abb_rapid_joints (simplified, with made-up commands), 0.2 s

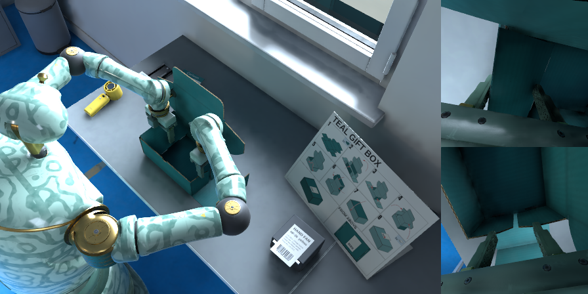R joints 105 38 -92 102 122 -106 7, 536 -164 104, 0 0 -100, 100 2 0, 62. L joints 103 23 -96 93 118 -98 101, 536 66 70, -2 -4 -100, 1 -100 4, 66. Torso joints 178. Base. Camera 58 -707 1261, 40 41 -82, 71 -70 0
T_ROB_R: MoveAbsJ [104.9,37.9,-92.1,102.1,121.6,-105.8,6.6], v10, fine, tool0;
T_ROB_R: g_MoveTo 62.0;
T_ROB_L: MoveAbsJ [103.2,22.5,-95.9,93.4,117.9,-97.8,101.2], v10, fine, tool0;
T_ROB_L: g_MoveTo 66.2;
Set_torso [177.9];
Set_base [0.0,0.0,0.0];

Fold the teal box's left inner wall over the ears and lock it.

T_ROB_R: MoveAbsJ [104.4,37.8,-92.3,102.1,121.0,-105.6,6.5], v20, fine, tool0;
T_ROB_R: g_MoveTo 62.4;
T_ROB_L: MoveAbsJ [101.7,22.1,-97.1,92.8,115.5,-97.5,100.8], v100, fine, tool0;
T_ROB_L: g_MoveTo 56.2;
Set_base [0.0,0.2,0.0];
